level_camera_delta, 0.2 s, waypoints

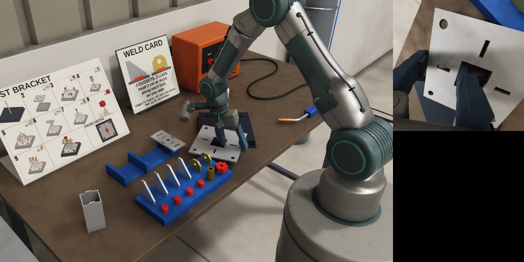R 117 806 1106, 21 97 -9, -92 23 31, 59. Base. Camera 1640, 1 55 83, 100 -1 0

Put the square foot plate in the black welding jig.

R500492500495500493490 B500500500
